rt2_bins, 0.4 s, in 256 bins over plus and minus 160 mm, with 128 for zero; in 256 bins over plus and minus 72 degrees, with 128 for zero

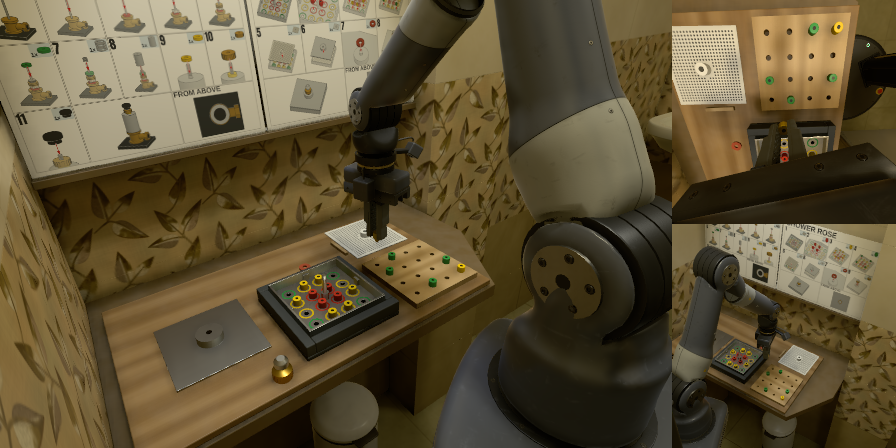R 391 -214 122, -1 0 -100, -98 20 1, 12. Base. Camera 109 390 492, 46 -75 -47, -87 -50 -5

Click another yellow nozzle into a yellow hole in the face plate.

0 150 202 128 128 128 128 254 128 128 128
